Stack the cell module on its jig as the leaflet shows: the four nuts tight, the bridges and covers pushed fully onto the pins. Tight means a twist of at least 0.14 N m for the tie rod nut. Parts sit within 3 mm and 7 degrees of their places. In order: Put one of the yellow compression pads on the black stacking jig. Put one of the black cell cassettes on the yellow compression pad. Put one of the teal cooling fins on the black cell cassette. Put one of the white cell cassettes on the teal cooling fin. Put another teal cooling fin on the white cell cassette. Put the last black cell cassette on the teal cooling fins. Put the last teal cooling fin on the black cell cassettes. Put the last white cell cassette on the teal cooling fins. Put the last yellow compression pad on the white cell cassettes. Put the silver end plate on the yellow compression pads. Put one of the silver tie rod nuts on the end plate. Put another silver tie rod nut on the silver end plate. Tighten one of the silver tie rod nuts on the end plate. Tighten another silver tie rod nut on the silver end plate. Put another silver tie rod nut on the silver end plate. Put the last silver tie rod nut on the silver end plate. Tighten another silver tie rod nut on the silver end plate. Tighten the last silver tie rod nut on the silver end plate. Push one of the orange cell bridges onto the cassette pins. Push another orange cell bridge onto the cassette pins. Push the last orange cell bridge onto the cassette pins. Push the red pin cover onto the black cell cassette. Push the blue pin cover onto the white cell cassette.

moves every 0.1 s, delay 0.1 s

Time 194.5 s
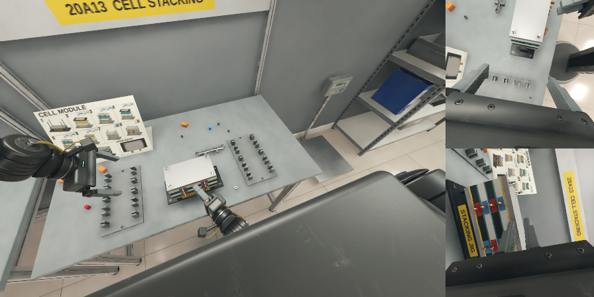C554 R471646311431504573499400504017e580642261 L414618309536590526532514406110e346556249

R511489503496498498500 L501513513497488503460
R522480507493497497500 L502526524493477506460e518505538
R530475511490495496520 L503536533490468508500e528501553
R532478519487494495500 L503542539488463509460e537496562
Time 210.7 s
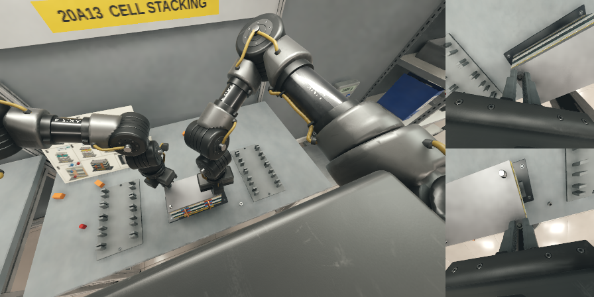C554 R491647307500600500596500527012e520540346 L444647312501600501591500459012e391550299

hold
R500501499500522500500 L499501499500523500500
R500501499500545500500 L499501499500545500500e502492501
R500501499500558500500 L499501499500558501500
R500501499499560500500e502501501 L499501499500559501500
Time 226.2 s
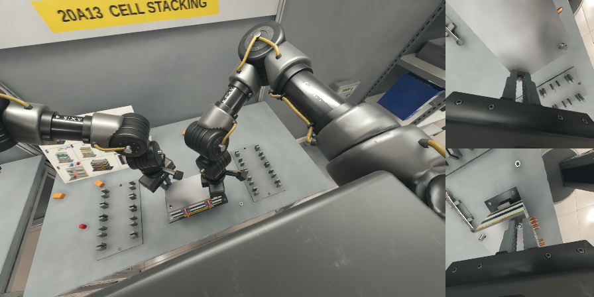C554 R491648307499600500505500400012e522544347 L444648312501600500440500420012e394546299

R501500498500559499500 L499500498501559500500
R501500498499559499500 L499500498501560500500
R501500497499559500500 L499500498501560501500e507489502
R501500497500559500500 L499500498500560501500
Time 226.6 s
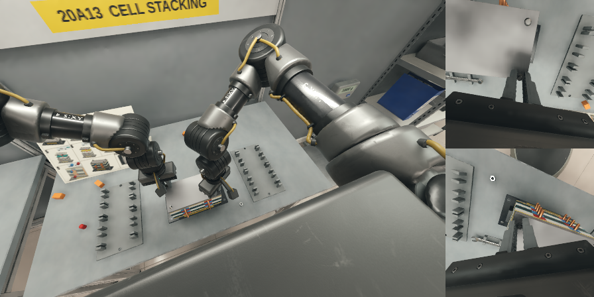C554 R491648307500600500432500427012e522545347 L444648312501600500401501488012e395543300

R500500497500559500500e501501501 L498500498500559501500
R500500497499560500500 L498500498500559501500
R500500497499560500500 L498500498501560501500e501497500
R500500496499559500500 L498500498501559501500
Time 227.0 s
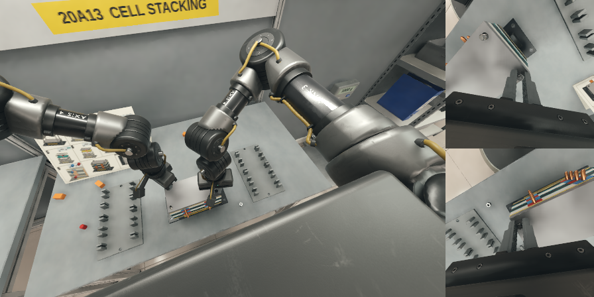C554 R491649307499600500400499499012e523547347 L444649312501600500422501563012e398540301

R499500496499559500500e500501500 L497500498500559501500
R499500496499559500500 L497500499500559501500e500498500
R499500497499558500500 L497500499500559501500e495505499
R498500497499560500500 L497500499501560501500
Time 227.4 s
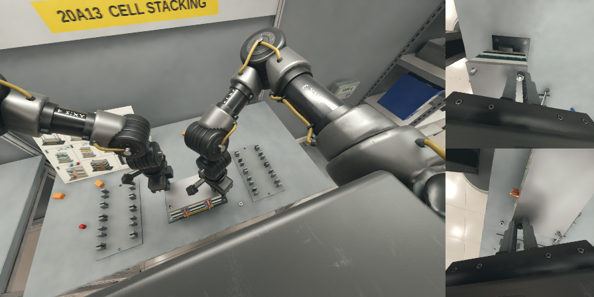C554 R491648307500600501430499571012e523546347 L444648312501600500491500600012e398538301

R498500497499560500500 L497500499501560501500
R498500497499560500500 L497500500501559501500
R498500497499556500515 L497500500501556501515
R498500498499536500508 L497500500501537501508
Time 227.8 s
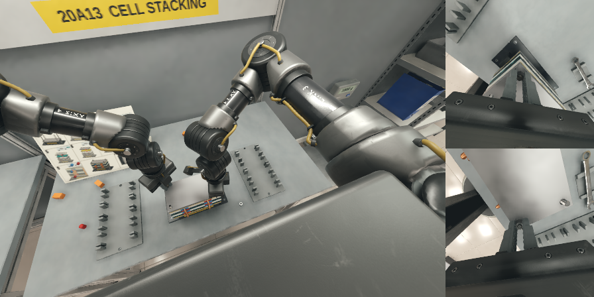C554 R491648307500600500502500600012e524548348 L444648312501600500566499575012e398538301

R498500498499516501500
hold
R499500500500500500500 L500499500500500500500
R500500500
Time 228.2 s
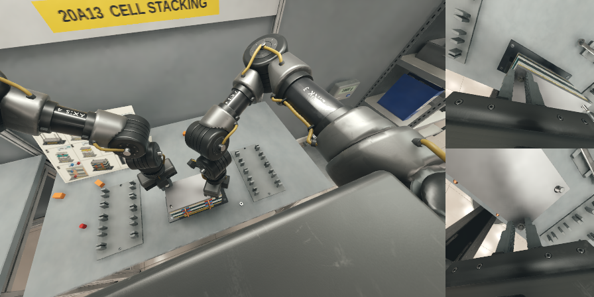C554 R491648307499600500525501597020e526550348 L444648312501600501582499558020e400536301

R501500500500496500500 L501500500500496500500
R501500499500478500500e497496499 L500500500500477500500
R500500500500457500500 L500500500500457500500
R499499500500444500500 L500500500500445500500e495507499
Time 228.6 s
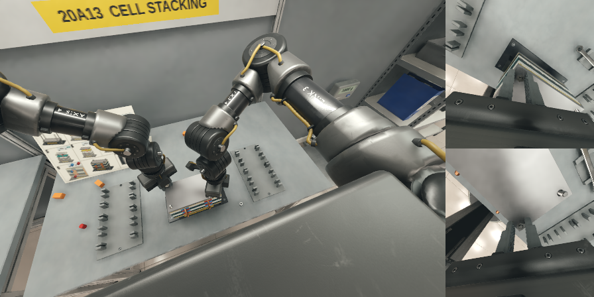C554 R491648306500600500507500600020e525549348 L444648312501600500569499572020e399537301

R499499500500442500500 L500500500500442499500
R500499500500441501500 L500500500500441499500
R501500500500441501500e498496499 L500500499499441500500
R500500500500441500500 L500500500499441500500
